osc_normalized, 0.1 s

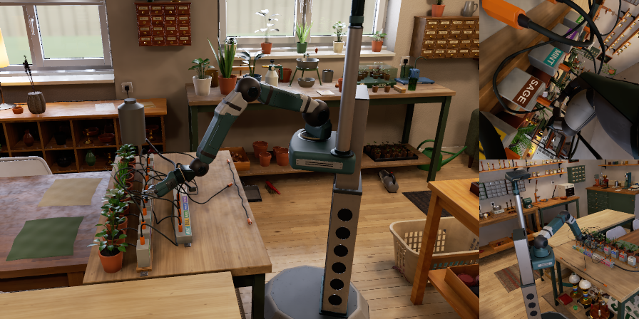R 677 408 127, 94 -5 -34, 4 100 -3, 7, tips 17 31 106, 18 61 107, 6 44 68. Base. Camera -10 1789 909, 20 -90 -39, -98 -22 1

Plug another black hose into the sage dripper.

[-0.048, 0.002, 0.043, 0.001, 0.006, 0.009, 0.59, 0.002, 0.005, -0.006, 0.000, 0.000, 0.000, 0.000, -0.005, 0.015, 0.000, 0.000, 0.000]
